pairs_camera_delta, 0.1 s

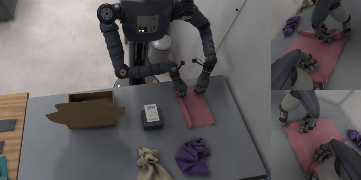R 307 9 1361, -3 50 87, 71 62 -34, 35, tips 15 22 124, 21 72 125, 4 72 125, -13 73 122, -28 75 110. L 431 -15 1377, -3 49 87, 35 -81 47, 36, tips 15 -21 124, 21 -72 125, 4 -72 125, -13 -73 122, -28 -74 109. Base. Camera 1196, 3 -49 -87

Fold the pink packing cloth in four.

R: position x=+0 y=+1 z=+3 grip=+1 thumb thumb_x=+0 thumb_y=+0 thumb_z=+0 index index_x=+0 index_y=+0 index_z=+0 middle middle_x=+0 middle_y=+1 middle_z=+1 ring ring_x=+0 ring_y=-1 ring_z=+0 little little_x=+0 little_y=+0 little_z=+0 | L: position x=+0 y=+1 z=+2 grip=+1 thumb thumb_x=+0 thumb_y=+0 thumb_z=+0 index index_x=+0 index_y=-1 index_z=+0 middle middle_x=+0 middle_y=+0 middle_z=+0 ring ring_x=+0 ring_y=+0 ring_z=+0 little little_x=+0 little_y=+0 little_z=+0 | base forward=+0 left=+0 turn_left=+0.0
